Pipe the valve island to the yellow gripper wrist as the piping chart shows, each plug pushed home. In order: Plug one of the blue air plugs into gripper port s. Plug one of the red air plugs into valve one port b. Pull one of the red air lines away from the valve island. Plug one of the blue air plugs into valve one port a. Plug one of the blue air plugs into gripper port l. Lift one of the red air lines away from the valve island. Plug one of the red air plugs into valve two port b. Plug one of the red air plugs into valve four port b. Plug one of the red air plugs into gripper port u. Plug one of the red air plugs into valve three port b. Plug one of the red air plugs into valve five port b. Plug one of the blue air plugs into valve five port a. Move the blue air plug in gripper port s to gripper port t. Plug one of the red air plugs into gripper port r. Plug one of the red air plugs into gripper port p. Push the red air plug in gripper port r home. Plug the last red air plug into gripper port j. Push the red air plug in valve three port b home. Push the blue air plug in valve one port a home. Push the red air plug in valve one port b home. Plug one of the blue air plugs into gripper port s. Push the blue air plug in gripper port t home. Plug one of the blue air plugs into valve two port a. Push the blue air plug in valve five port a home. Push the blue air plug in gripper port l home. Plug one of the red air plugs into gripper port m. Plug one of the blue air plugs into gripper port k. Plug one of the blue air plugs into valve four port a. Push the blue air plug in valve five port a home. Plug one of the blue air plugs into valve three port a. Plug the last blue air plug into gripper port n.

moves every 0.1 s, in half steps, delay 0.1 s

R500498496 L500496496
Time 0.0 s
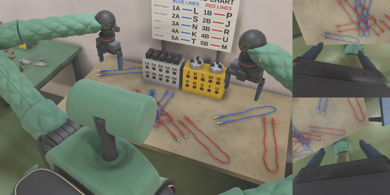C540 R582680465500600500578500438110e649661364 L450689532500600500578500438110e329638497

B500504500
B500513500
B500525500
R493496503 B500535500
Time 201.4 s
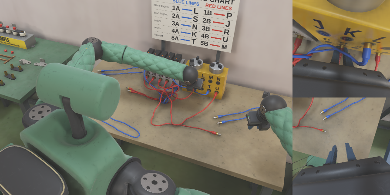C540 R604727465499590543600500503027e622697318 L556758570522582552592501460012e422687566

L499500498
hold
hold
R497496499 L497496499500500500500
hold
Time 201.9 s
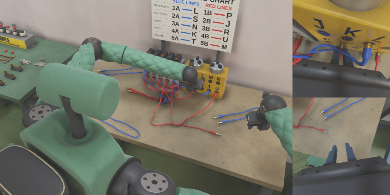C540 R604727465499591543600500503027e622697318 L556758570523582553592500460012e422687566

hold
hold
L497496499500500500500
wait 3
L497496499500500500515
hold
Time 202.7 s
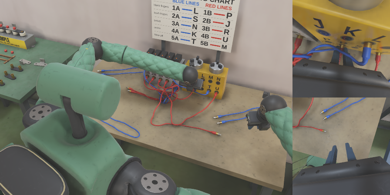C540 R604727465499590543600500503027e622697318 L556758570522582553592501460012e422687566

hold
hold
L496492502499500498500
L493476490
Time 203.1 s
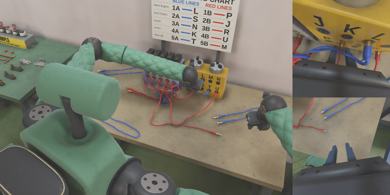C540 R604727465499590543600500503027e622697318 L555757569524582552591500459026e421687566

L486454476
L482428458e502466499
L476412449500498500490
L461416459498490501490
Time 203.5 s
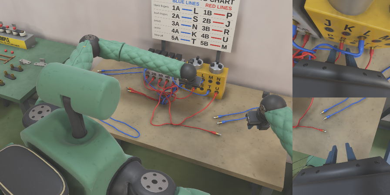C540 R604727465499591542600500503027e622697318 L552746562523582552592500460027e419680567

L441426482498480501490
L410446511496464502496e464478504
L387458533496452502500e449480504
L370470543496442500500e434490505
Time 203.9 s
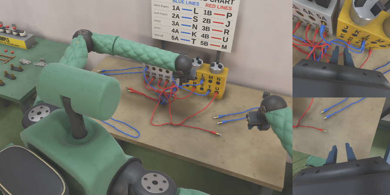C540 R604727465499590543600500503027e622696318 L536733563511583555598500481013e409674567

L362482545496438500500e427504504
L358488547496436500500e426508502
L361496543494436501500e423516501
L360500541496436500500e420518498
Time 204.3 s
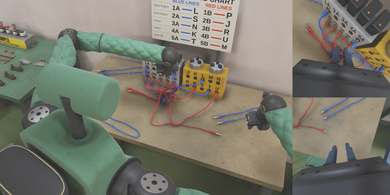C540 R604727465499590543600500503027e622696318 L508731572488585551597499526013e391675568

L360506541496436500500e421494493
L364514540496438500500e424486489
L370522539496440497500e423500487
L393536531497450499500e436522490
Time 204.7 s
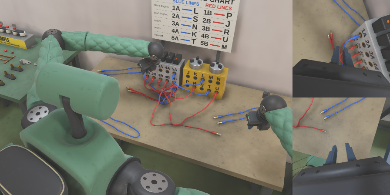C540 R604727465499590543600500503027e622697318 L481734580469587539577499564013e372674565

L416550524497460499500e457532494
L445574515500474500500e477538498
L470590507500486500500e501540502
L487584501e511536504
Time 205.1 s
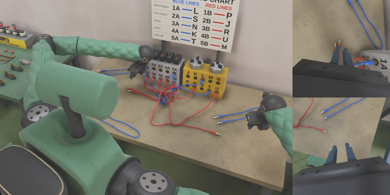C540 R604727465499591542600500503027e622697318 L468749584462587531562499579013e364681564

L496558500
L496534497
L499510498
hold
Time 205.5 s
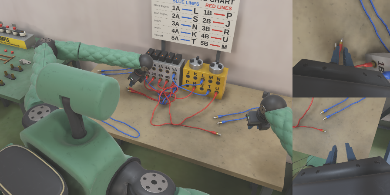C540 R604727465499591543600500503027e622697318 L468758584462587530561499579013e364685564

hold
hold
hold
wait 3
L484508508500500500513
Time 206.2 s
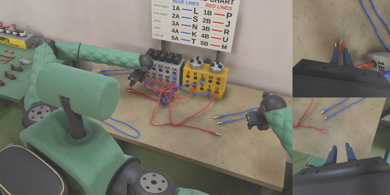C540 R604727465499591542600500503027e622697318 L468758584462587530561499579013e365685564

L471520518
L465528523500498500500
L471530523
L483530517500502500500
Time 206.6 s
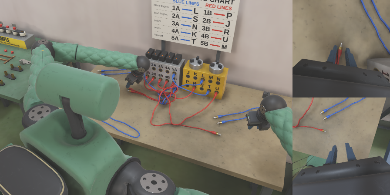C540 R604727465499591543600500503027e622697318 L462764588461587530561500579026e360687563

L498526510500504500500e515508504
L511516508500510500500e520502506
L521506508500514500500
L524502500500512500500
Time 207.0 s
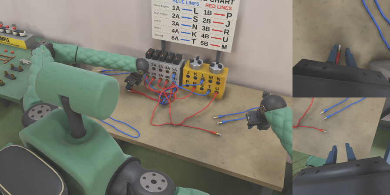C540 R604727465499591542600500503027e622697318 L464768590464587532566499575026e361688563

L523498492
L515498491
hold
hold
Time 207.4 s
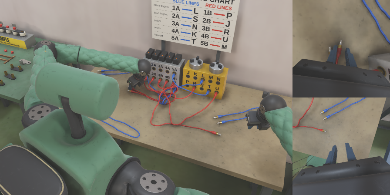C540 R604727465499591542600500503027e622697318 L467768589465588533567499574026e364688564

L501498497499500503474
hold
hold
hold
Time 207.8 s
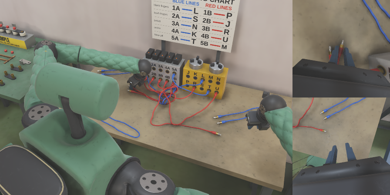C540 R604727465499591542600500503027e622697318 L468768589465588533568499574013e364688564

hold
hold
L503470496
L506444489501502502500
L513432467501510502500e512474503
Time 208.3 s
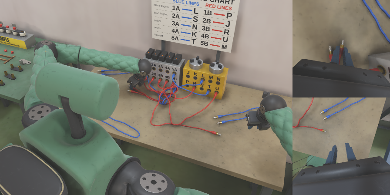C540 R604727465499591542600500503027e622697318 L468765589465587534568499573013e364687564

Re503500512 L519438442500522500500e512474503
L525454413501536502500e515478504
Re503510512 L527472392504548503500
L529482383504552503500
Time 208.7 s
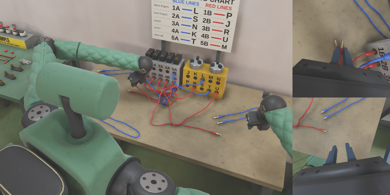C540 R604727465499591542600500503027e622696318 L473754575471587541581499558013e365682564

L530490384501554502500e529494506
L543484385501558502500e546486509
L555484392502558499500e560488509
L575484405500560500500e570494511
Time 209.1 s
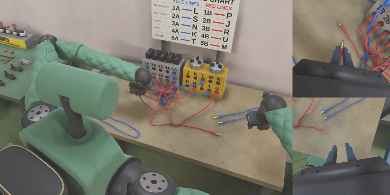C540 R604727465499591542600500503027e622696318 L481751551489585551598500522013e372679566

L592482413500564500500e580492511
L604478425500562500500e585486511
L604476435499558498500e585480507
L589472463499544498500
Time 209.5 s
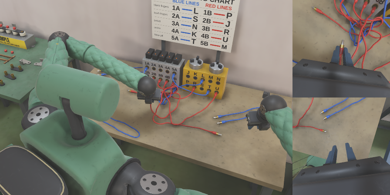C540 R604727465498590543600500503027e622697318 L501748534512585551597500477013e390676568

L575466489499530498500
L572466513499516498500
L577472528e555486499
L577490541
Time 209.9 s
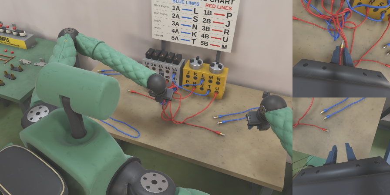C540 R604727465499591543600500503027e622697318 L518742532521585548591500459013e400672568

L572508550
L556522562
L545528572e522520501
L533526566e518516500
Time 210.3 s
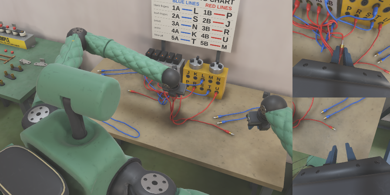C540 R604727465499591542600500503027e622697318 L533746546521585548591500459013e407675568

L526520554e520516500
L514512531
L505504511
hold
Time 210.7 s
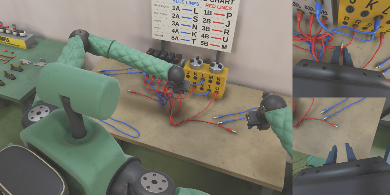C540 R604727465499591542600500503027e622696318 L537749554522585548591500459013e408676568

hold
hold
hold
hold
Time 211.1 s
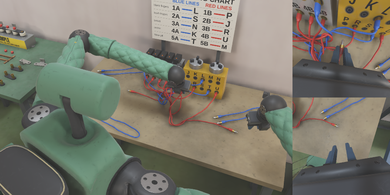C540 R604727465499590543600500503027e622697318 L537749554522585548591500459013e408676568

L502514514498500501500
L509526529496500502500
L514526540
L518514542
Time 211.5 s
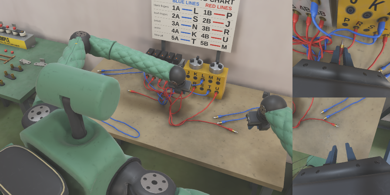C540 R604727465499591543600500503027e622697318 L540753559521586546591500459013e409679568

L517508545e517510499
L515506542e517506499
L514510533
L508516523
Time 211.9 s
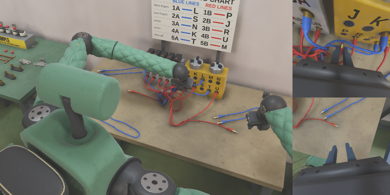C540 R604727465499590543600500503027e622697318 L543756567521586546591500459013e411680568

L503514512
L501508506
hold
hold
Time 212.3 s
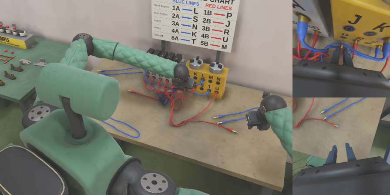C540 R604727465499590543600500503027e622697318 L544757569521586547591500460013e411681568

hold
L499502503
L500502504
L502502508
L502502510
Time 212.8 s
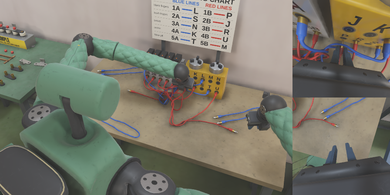C540 R604727465499590543600500503027e622697318 L544757570521586547591500459013e411681568

L502502510
L502502510
L503500512
L503500512
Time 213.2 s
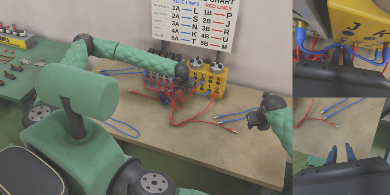C540 R604727465499590543600500503027e622697318 L545758572520586546591500460013e412682568

L503500512500502500500
L504500514
L505500515
L505500515
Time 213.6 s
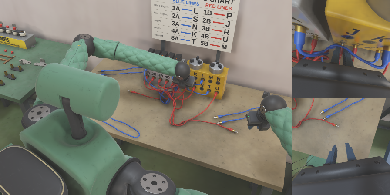C540 R604727465499590543600500503027e622697318 L546758573520587546591501459013e412682567

L505500515
L507500519
L507500519
hold
